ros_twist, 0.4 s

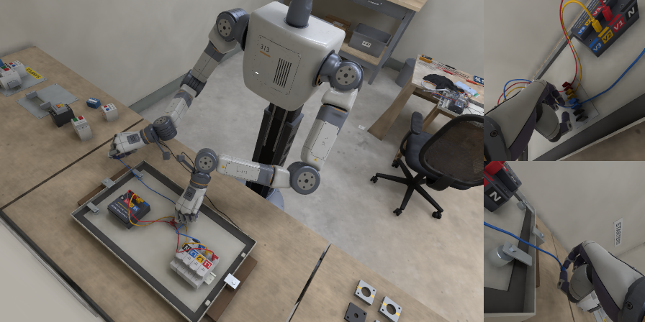R 577 -344 56, 36 -49 -79, 85 -19 50, 0, tips 18 36 106, 19 56 108, 7 45 62, -10 43 56, -22 42 51. L 576 30 38, 0 21 -98, -100 -1 0, 6, tips 17 -32 107, 18 -62 108, 6 -44 74, -10 -40 66, -21 -39 60. Base. Camera 938 361 942, -58 -29 -76, -58 80 14

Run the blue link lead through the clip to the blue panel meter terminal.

right_twist: {linear: {x: 0.006, y: 0.065, z: 0.058}, angular: {x: 0.24, y: -0.21, z: -0.23}}
right_gripper: {position: 0.000}
right_thumb: {thumb_x: 0.000, thumb_y: 0.000, thumb_z: 0.000}
right_index: {index_x: 0.000, index_y: 0.000, index_z: 0.000}
right_middle: {middle_x: 0.000, middle_y: 0.000, middle_z: 0.000}
right_ring: {ring_x: 0.000, ring_y: 0.000, ring_z: 0.000}
right_little: {little_x: 0.000, little_y: 0.000, little_z: 0.000}
left_twist: {linear: {x: -0.060, y: 0.022, z: 0.132}, angular: {x: -0.12, y: -0.12, z: 0.38}}
left_gripper: {position: 0.005}
left_thumb: {thumb_x: 0.000, thumb_y: 0.000, thumb_z: 0.000}
left_index: {index_x: 0.000, index_y: 0.000, index_z: 0.000}
left_middle: {middle_x: 0.000, middle_y: 0.000, middle_z: 0.000}
left_ring: {ring_x: 0.000, ring_y: 0.000, ring_z: 0.000}
left_little: {little_x: 0.000, little_y: 0.000, little_z: 0.000}
cmd_vel: {linear: {x: 0.000, y: 0.000}, angular: {z: 0.000}}
